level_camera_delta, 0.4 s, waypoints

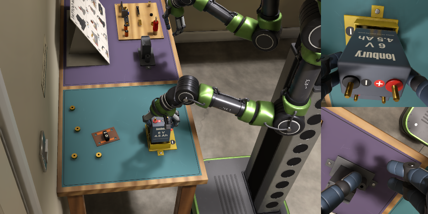R 126 1195 1520, 0 100 -1, 68 0 -74, 30, tips 0 -24 146, 12 23 147, -12 23 146. L 76 1237 1020, -1 98 20, -99 1 -13, 64, tips 0 39 145, 12 -41 146, -12 -41 146. Base. Camera 1365, 5 75 66, 100 -6 0

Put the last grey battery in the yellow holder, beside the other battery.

R500500500500500500501t500500500i500500500m500500500 L500523500500500500485t500474494i500524496m500524496 B500500500
